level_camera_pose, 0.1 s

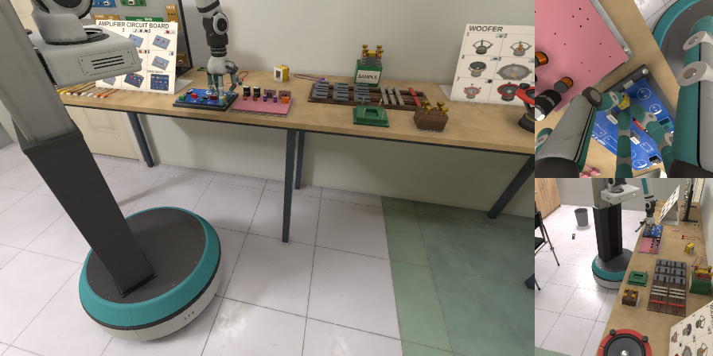R -181 409 1046, 0 100 0, -97 0 24, 18, tips 0 -16 146, 108 -35 134, 10 14 146, -10 14 147, -109 -35 132. Base. Camera 1239, 0 63 78, 100 1 0
R455602511500600500403500524018t500500500i500500500m500500500r500500500l500500500 B500500500

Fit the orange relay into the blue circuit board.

R457599511500600500403500524018i504499496l497499497
